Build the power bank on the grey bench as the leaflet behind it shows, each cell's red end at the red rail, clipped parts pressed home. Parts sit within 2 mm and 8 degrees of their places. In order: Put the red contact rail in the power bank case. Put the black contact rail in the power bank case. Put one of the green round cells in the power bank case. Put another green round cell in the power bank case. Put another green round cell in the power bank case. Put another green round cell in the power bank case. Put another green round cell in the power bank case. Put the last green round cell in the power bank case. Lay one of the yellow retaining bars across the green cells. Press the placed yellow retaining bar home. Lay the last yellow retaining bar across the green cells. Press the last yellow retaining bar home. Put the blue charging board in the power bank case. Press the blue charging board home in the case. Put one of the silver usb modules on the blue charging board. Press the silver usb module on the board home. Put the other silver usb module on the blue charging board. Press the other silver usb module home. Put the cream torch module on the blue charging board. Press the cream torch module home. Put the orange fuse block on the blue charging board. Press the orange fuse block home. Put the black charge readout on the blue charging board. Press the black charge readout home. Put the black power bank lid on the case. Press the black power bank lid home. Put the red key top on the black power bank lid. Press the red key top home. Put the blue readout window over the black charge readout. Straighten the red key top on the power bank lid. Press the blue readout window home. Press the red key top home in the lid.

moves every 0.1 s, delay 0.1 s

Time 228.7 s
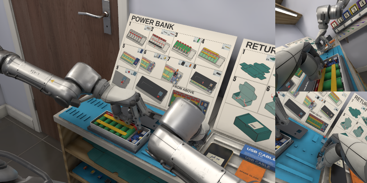C532 R534645404492599510562497578009t517532622i518569624m507547580r489544571e548585294 L501640425547587483419550531000t522453587i519449634m506453580r489457572e372594459

hold
hold
R498499499t501503500i501496500 L498501500
Rt501505500i501494500 L498503500
Rt501505500 L498504499
Rt500501500i500498499 L498505499i499500500
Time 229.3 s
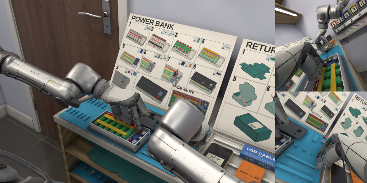C532 R534645404492599510562497578007t517533623i518568624m507547580r489544571e548585294 L500640425547587483419550531000t522453587i519449634m506453580r489457572e372594459

Rt500504498i500495497m500500499r500500499 L498507500
Rt501505498i501494497m500500496r500500497 L499509500
Rt501506498 L499509500
Rm500500496r500500497 L499509500
Rm500500497r500500497 L500506500i500503499
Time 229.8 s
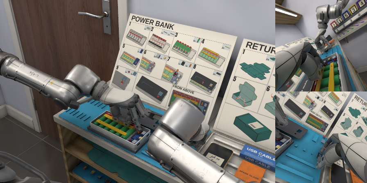C532 R534645404492599510562497578005t517534623i519566624m507547577r489544569e548585294 L500641425548586482420551531000t522453587i518446635m506453580r489457572e372595459

Rm500500497r500500497 L501502500
Rm500500497r500500497 L501497500
L501493499i500503499
Rm500501497r500501497 L500490499i500503499
L499488499i500501500
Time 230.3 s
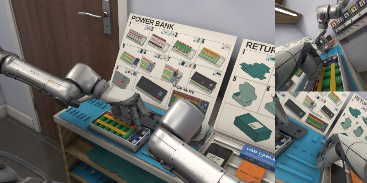C532 R534645404492599510562497579006t517534623i519566624m507547572r489544564e548585294 L500640425547587482419550531000t522453587i519449634m506453580r489457572e372594459

L499492499i500499500
Rm500501499r500501499
hold
Li500498501
L499498500
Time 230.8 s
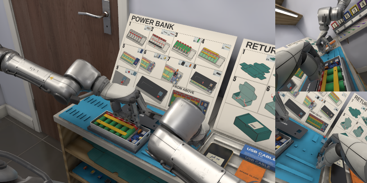C532 R534645404492599510562497578006t517534623i519566624m507548570r489545562e548585294 L500637425547587483419550531000t522453587i519451633m506453580r489457572e372592460

R499498500 L496497505500500502500
L491495512501500504500
R499496500 L487493519503500506500i499499500
R498493499 L484491523503500508500
R495487500 L481489527503500509500
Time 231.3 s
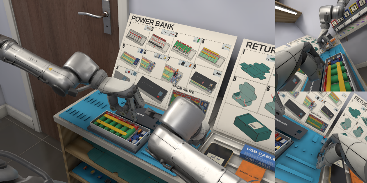C532 R534644405492599510562497578006t517534623i519566624m507548570r489545562e549585294 L497635431541590485416544532000t522453587i519450634m506453580r489457572e372582462

R490483503 L479488529504500510500
R479482507 L481489527504500510500i500498501
R467484511e500498524 L485491523503500508500
R458487515 L489493517502500506500
R454491517501500500500 L492495511502500505500
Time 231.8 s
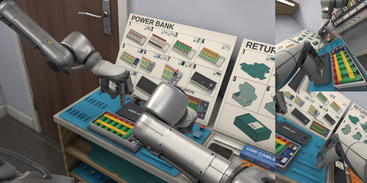C532 R525636407492599510562497578006t517534623i519566624m507548570r489545562e549583299 L488631444528595489411530534000t522453587i519449634m506453580r489457572e378543462

R453496518 L495497504
R455500517500500501500
R463507513e490513531
R473513509
R485514505
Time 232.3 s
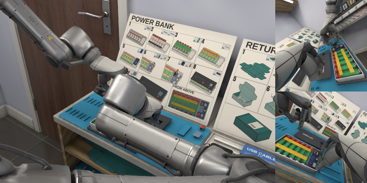C532 R501636417491599511562497578006t517534623i519566624m507548570r489545562e544590318 L485630448524597491410526534000t522453587i519449634m506453580r489457572e383532458

R494512501
R499506499501499500500
R499502499
hold
hold
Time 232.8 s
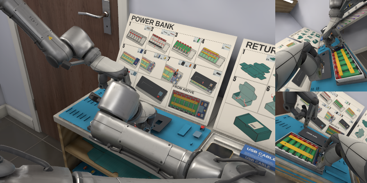C532 R499641418491599511561496579006t517534623i519566624m507548570r489545562e542594321 L486630447524597491410526534000t522453587i519449634m506453580r489457572e383532458

hold
hold
R500499499
R500499498 L499500498
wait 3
R500500500500503501500
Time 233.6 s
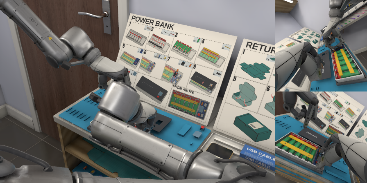C532 R499641417491599511561497579006t517534623i519566624m507548570r489545562e542594320 L485630447524597491410526534000t522453587i519449634m506453580r489457572e383533459

R501501501499505502500
R500502500
R499501500500501500500
R499501499
R500501499
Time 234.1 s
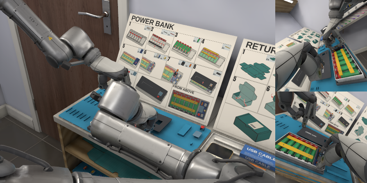C532 R499642418490599511565498576006t517534623i519566624m507548570r489545562e542595321 L485630447524597491410526534000t522453587i519449634m506453580r489457572e383533459

hold
hold
hold
Rt500503499i500497499
Rt500500499i500499500
Rt500499500i500501500
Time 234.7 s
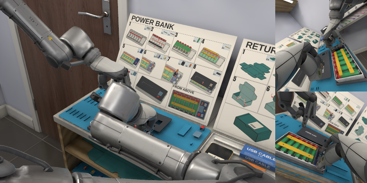C532 R499642418490599511565498576006t517534623i519566624m507548570r489545562e541596321 L485630447524597491410526534000t522453587i519449634m506453580r489457572e383533459

Rt500499500
Rt500498501i500502500
Rt500499500i500503500m500499504r500499504
Rm500499507r500499506
Ri499501500m500499508r500498507
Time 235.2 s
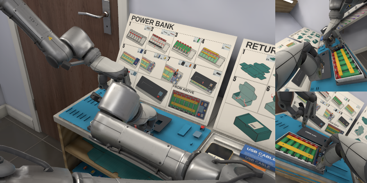C532 R499642418490599511565498576009t517533623i519568624m507548572r489545564e542596321 L485630447524597491410526534000t522453587i519449634m506453580r489457572e383533459

R499498499m500500506r500499505
Rm500500504r500499503
R499496499i500499499r500500502 L501500494500500499500
R499493500 L504502487499500497500
R500488500 L507504479498500495500
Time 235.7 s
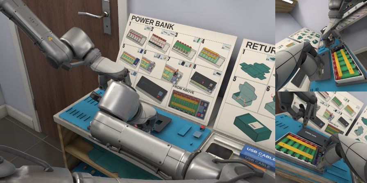C532 R499641418490599511565498576009t517533622i518569624m507547580r489543571e542595321 L486630446525596490410527534000t522453587i519449634m506453580r489457572e382534459

R501483499500499500500 L508505474498500494500
R505480499499495500500e507481497 L509505470497500492500
R515477499498487498500e513470487 L513506465497500490500
R527477497498479497500 L515507461496500489500
R536484496497472496500 L513506466496499490500
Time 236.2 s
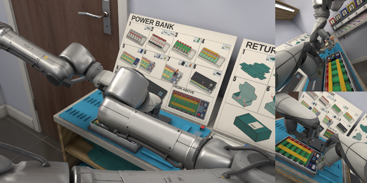C532 R502633418490599509558498582009t517533622i518569623m507547580r489543571e545587319 L492633432535593486413538533000t522453587i519449634m506453580r489457572e370571464

R540492496497468496500 L510505472497499492500
R540496496498468496500 L507504479498500494500
R536499496499471496500 L505503486499500495500
R530501497500476496500 L502501493
R524501498501481497500
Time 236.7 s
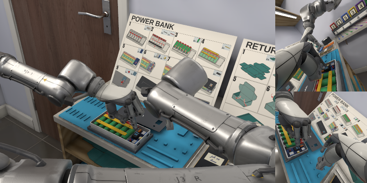C532 R524629416497600500502500600009t517533622i518569623m507547580r489543571e550570306 L498636419547587483419550530000t522453587i519449634m506453580r489457572e369596459

R517501498501486498500
R511500498500492498500
R504500499500496499500e500496503
Re500496504 L499499499
hold
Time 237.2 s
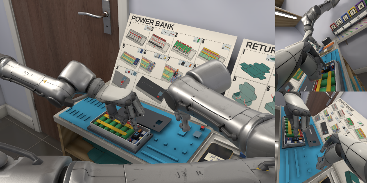C532 R531630415500600500483500599009t517533622i518569623m507547580r489543571e551565304 L498636419547587483419550531000t522453587i519449634m506453580r489457572e369597458

hold
hold
hold
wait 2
R498499499 L499503499
L499507499
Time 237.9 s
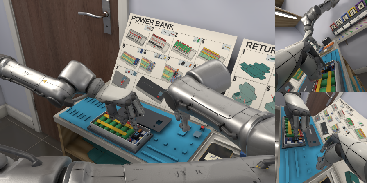C532 R531630415500600500483500599009t517533622i518569623m507547580r489543571e551564304 L498636419547587483419550531000t522453587i519449634m506453580r489457572e369598458

R499499499 L499507499
L499506500
L499504500
L499502500
L499502500
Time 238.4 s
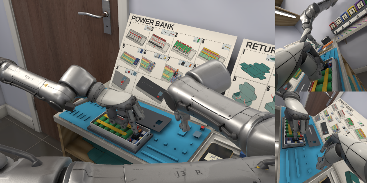C532 R530630415500600500483500599009t517533622i518569623m507547580r489543571e551564304 L498639419547587483419550531000t522453587i519449634m506453580r489457572e369600457

L499503499
L498504499
L498505500
L498507500
L498509500i500501500
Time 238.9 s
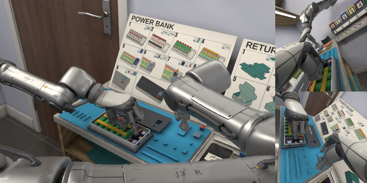C532 R530630415500600500483500599009t517533622i518569623m507547580r489543571e551564304 L497640419547586483419550531000t522453587i519447635m506453580r489457572e369601457

L498510500499500501500
Li500502499
L500506500i500503499
L501502499
L501498499
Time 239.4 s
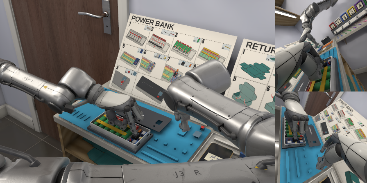C532 R530630415500600500484500599009t517533622i518569623m507547580r489543571e551564304 L497641419548586482419551530000t522453587i518447635m506453580r489457572e369601457

L500494499i500502499
L500490499
L499488499
L499491499
hold
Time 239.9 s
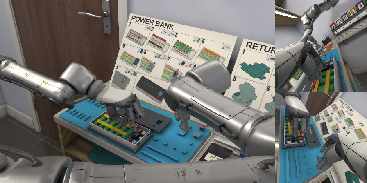C532 R530630415500600500483500599009t517533622i518569623m507547580r489543571e551564304 L498637419547587482419550530000t522453587i519452633m506453580r489457572e369598458

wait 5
L499499500
hold
hold
hold
L498494499
L498489499
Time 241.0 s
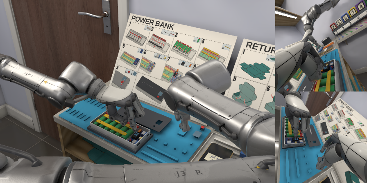C532 R530630415500600500483500599009t517533622i518569623m507547580r489543571e551564304 L498636419547587482419550530000t522453587i519452633m506453580r489457572e370598458

L499487499
L500488500
L499488500
L499489500
L499492499
